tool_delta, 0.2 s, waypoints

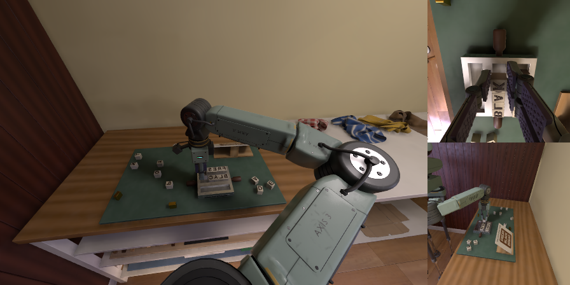R -48 426 357, -1 100 0, -12 0 99, 23. Base. Camera 515, 0 62 79, 100 0 0

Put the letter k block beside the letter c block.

R498500515500499500477 B500500500
